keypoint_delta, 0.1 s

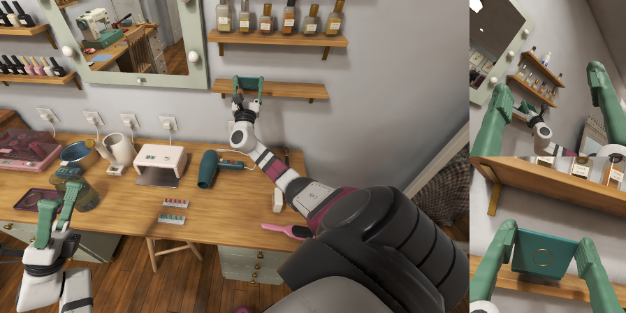R 46 316 642, 10 -47 88, 99 0 -11, 68. L -342 346 216, 32 -72 62, 30 -54 -79, 86. Camera 744, 0 73 69, 100 0 0

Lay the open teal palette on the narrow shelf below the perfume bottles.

R502510532508498499488499502 L500501501
